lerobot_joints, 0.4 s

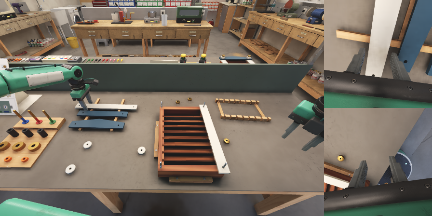R joints 118 73 -107 123 -79 94 -85, 452 -361 179, 1 -1 -100, -71 -71 0, 45. L joints 104 58 -124 72 104 -72 -73, 645 542 29, 0 0 -100, -99 -14 0, 51. Torso joints 604. Base. Head 10 42. Camera 137 15 541, 73 13 -67, 17 -99 0
{"right_j1.pos": 117.6, "right_j2.pos": 73.2, "right_j3.pos": -106.9, "right_j4.pos": 123.4, "right_j5.pos": -79.1, "right_j6.pos": 93.6, "right_j7.pos": -85.5, "right_grip.pos": 41, "left_j1.pos": 104.3, "left_j2.pos": 58.4, "left_j3.pos": -123.7, "left_j4.pos": 72.4, "left_j5.pos": 104.4, "left_j6.pos": -71.9, "left_j7.pos": -72.8, "left_grip.pos": 46, "t1.pos": 603.8, "forward.pos": 0.0, "left.pos": 0.0, "turn_left.pos": 0.0, "pan.pos": 9.9, "tilt.pos": 42.1}

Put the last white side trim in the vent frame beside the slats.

{"right_j1.pos": 117.6, "right_j2.pos": 73.1, "right_j3.pos": -106.9, "right_j4.pos": 123.3, "right_j5.pos": -79.1, "right_j6.pos": 93.6, "right_j7.pos": -85.5, "right_grip.pos": 41, "left_j1.pos": 104.1, "left_j2.pos": 58.4, "left_j3.pos": -123.4, "left_j4.pos": 72.1, "left_j5.pos": 104.8, "left_j6.pos": -71.9, "left_j7.pos": -73.2, "left_grip.pos": 10, "t1.pos": 603.8, "forward.pos": 0.0, "left.pos": -0.1, "turn_left.pos": 0.0, "pan.pos": 9.9, "tilt.pos": 42.1}
